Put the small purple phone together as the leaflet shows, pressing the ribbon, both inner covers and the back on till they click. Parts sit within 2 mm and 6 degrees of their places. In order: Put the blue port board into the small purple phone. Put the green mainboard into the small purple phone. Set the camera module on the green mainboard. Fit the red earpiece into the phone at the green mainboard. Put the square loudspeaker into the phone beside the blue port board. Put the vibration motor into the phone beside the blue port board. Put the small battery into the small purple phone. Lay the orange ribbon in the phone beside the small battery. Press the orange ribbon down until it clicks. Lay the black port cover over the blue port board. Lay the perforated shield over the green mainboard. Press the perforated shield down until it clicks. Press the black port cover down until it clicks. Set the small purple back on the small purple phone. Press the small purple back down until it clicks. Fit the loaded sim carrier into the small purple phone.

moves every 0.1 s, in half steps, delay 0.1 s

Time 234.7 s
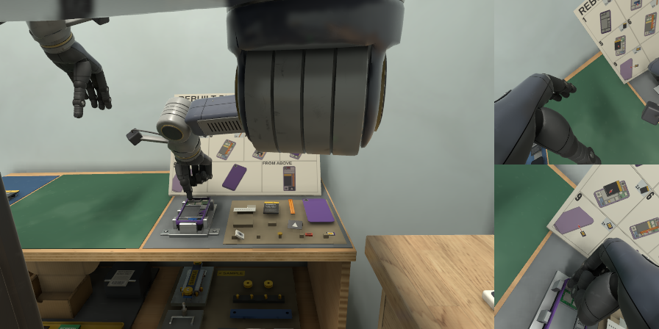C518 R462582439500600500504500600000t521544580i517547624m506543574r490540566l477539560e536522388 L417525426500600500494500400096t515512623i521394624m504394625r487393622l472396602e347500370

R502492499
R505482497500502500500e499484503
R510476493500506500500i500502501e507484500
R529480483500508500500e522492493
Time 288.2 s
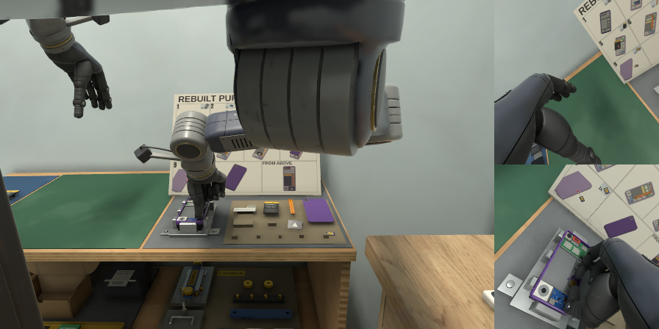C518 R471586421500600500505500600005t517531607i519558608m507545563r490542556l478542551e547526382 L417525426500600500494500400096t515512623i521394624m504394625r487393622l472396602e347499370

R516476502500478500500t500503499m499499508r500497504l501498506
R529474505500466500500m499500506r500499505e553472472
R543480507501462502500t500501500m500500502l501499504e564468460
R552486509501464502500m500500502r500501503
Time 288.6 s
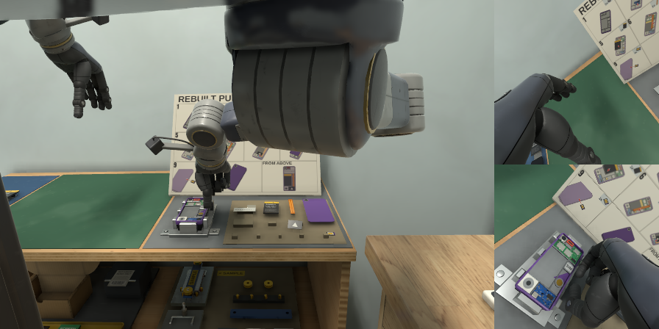C518 R476581422500600500486501599002t517534606i518560608m506543572r490540563l479539557e554522378 L417525426500600500494500400096t515512623i521394624m504394625r487393622l472396602e347500370

R554488510501464502500m500500502r500500502l500500502
R549492508500464500500r500500502
R539494508500464500500m500501502
R528494506500468500500e522476476
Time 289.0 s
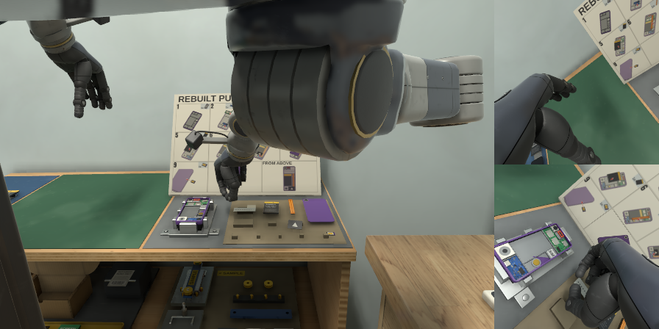C518 R487579424500600500459500591002t518534607i518560608m506543573r490540565l479539560e567516368 L417525426500600500494500400096t515512623i521394624m504394625r487393622l472396602e347500370

R517496503500478500500e513480487
R508498502503490501500e506488494
hold
R499498496500500500500
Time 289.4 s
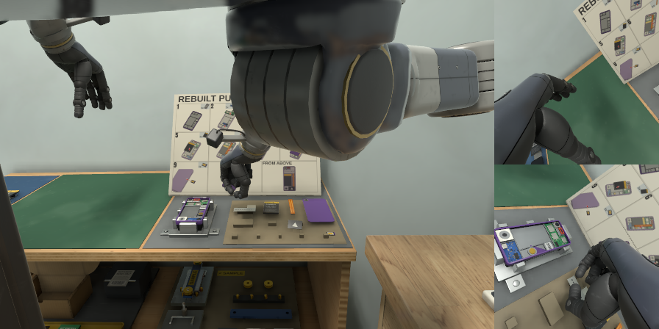C518 R490579426500600501447499585002t517534607i518560608m506544574r490540566l479539560e571512364 L417525426500600500494500400096t515512623i521394624m504394625r487393622l472396602e347500370

hold
hold
R507502500499486498500t500491500i499508500
R515502504499474498500t499486501i498514500
R525502509500470500500t499487501
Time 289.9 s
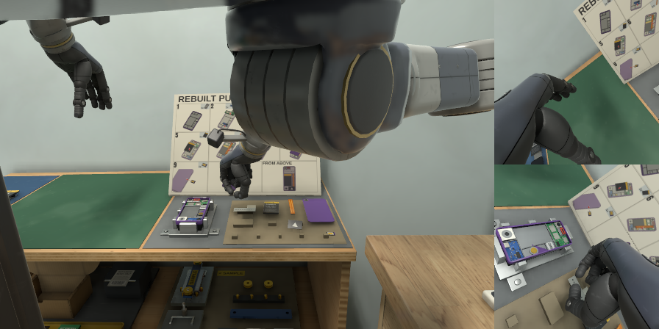C518 R490579425500600500444500583005t517532607i518562608m506544574r490540566l479539560e571511363 L417525426500600500494500400096t515512623i521394624m504394625r487393622l472396602e347500370

R532502512500466500500
R536504515500464500500t500497499
R539506515500464500500t500499499
R539506515500464500500
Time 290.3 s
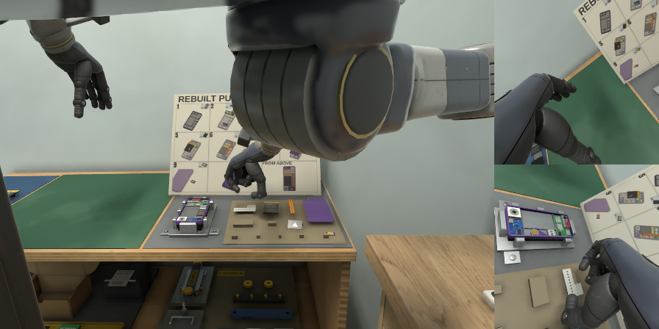C518 R497580428501600500425501566024t517520607i516574608m506544574r490540566l479539560e573514360 L417525426500600500494500400096t515512623i521394624m504394625r487393622l472396602e347500370

R539508515500464500500
R536512515500464500500e490530507
R535514513500464500500e486522514
R529512512502464499500e482520519
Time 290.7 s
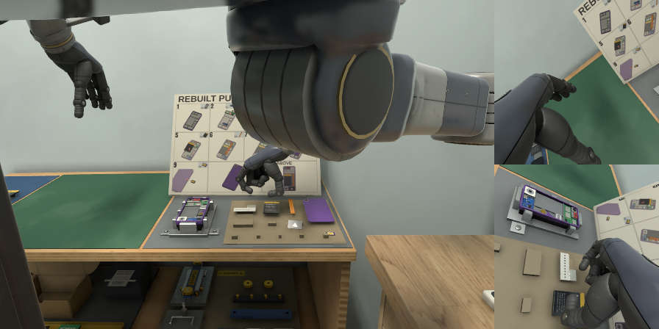C518 R506582432500600499410501544024t517519607i516574608m506544574r490540566l479539560e572522360 L417525426500600500494500400096t515512623i521394624m504394625r487393622l472396602e347500370

R521510510502466499500e479514523
R512506504500476500500
R507502500500486500500
hold
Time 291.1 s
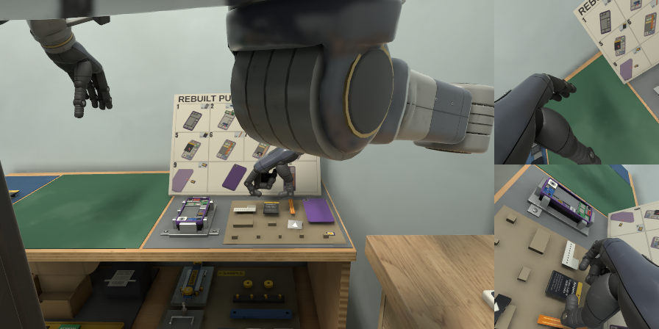C518 R511585435500600499402500521024t517519607i516574608m506544574r490540566l479539560e569525363 L417525426500600500494500400096t515512623i521394624m504394625r487393622l472396602e347500370

hold
hold
R499508498
R499518498
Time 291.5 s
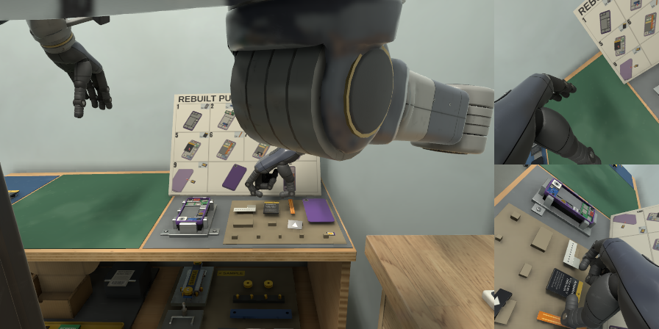C518 R511585435500600500402501519024t517519607i516574608m506544574r490540566l479539560e569525364 L417525426500600500494500400096t515512623i521394624m504394625r487393622l472396602e347500370

R499522498
R502520499
R501518497
R501512497
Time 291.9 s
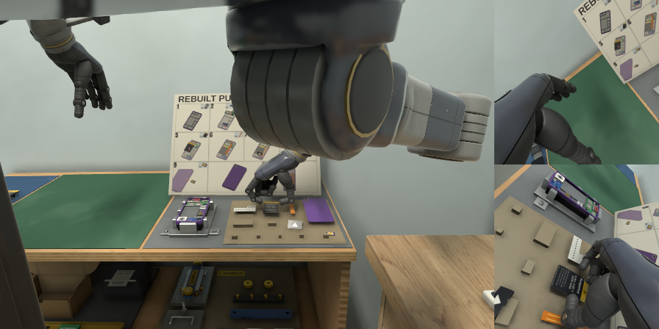C518 R511590435501600499402501519024t517519607i516574608m506544574r490540566l479539560e568528364 L417525426500600500494500400096t515512623i521394624m504394625r487393622l472396602e347500370

R501506497
R499504498
hold
hold
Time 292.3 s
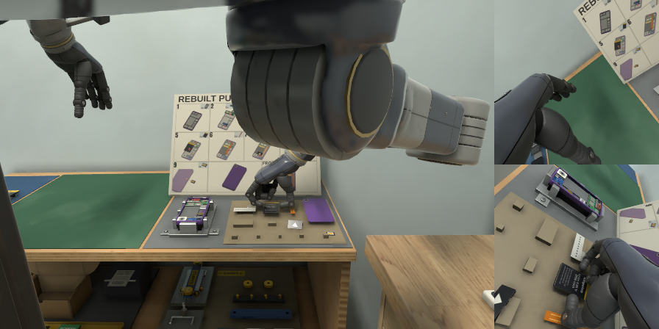C518 R511592435501600499402501519024t517519607i516574608m506544574r490540566l479539560e567529364 L417525426500600500494500400096t515512623i521394624m504394625r487393622l472396602e347500370

hold
Rt500504500i501495500
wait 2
Rt500500499i500499499
Rt500502499i500497499m500500499r500500499l500500499
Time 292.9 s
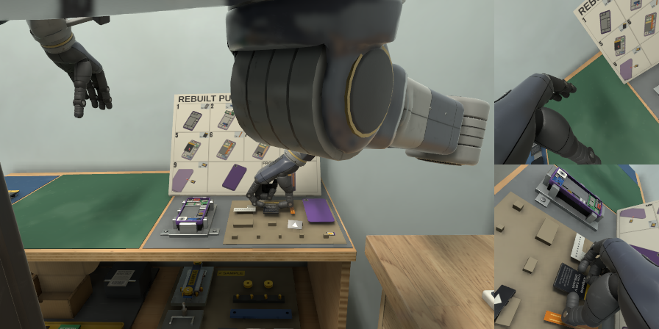C518 R511591435501600499402501519020t517522607i517570608m506544574r490540566l479539560e567529364 L417525426500600500494500400096t515512623i521394624m504394625r487393622l472396602e347500370

Rt500503499i500496498m500500497r500500497l501500497
Rt500505499i500495498
R501498497t500506498i501494498m500500497r500500497l501501497
Ri501493498m500500497r500500497l501500497
